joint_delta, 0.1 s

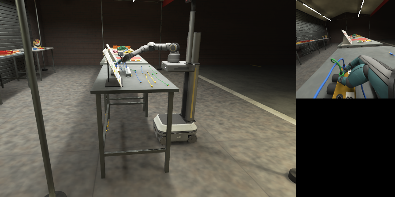R joints 32 87 65 65 -142 80 169, 692 -142 902, 75 -24 -61, -24 -97 9, 2, tips 14 29 104, 15 49 105, 6 38 53. Torso joints 577. Base. Camera 682 2098 1203, -15 -94 -31, -99 16 2

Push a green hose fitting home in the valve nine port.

R500500500500502500498498t499504498i500496499m500500501 B500500500
